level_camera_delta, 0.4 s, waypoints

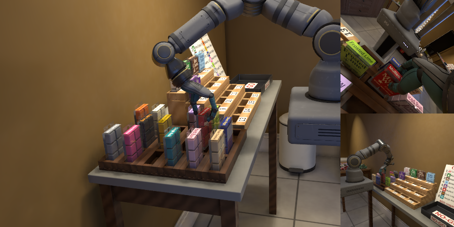R 66 353 984, 0 100 0, 92 0 -39, 19, tips 13 24 104, 17 56 105, 3 56 105. Base. Camera 1259, -3 32 95, 100 10 0

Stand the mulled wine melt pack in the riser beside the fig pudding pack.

R500409502498540499485t500512497i500491498m501494499 B500500500
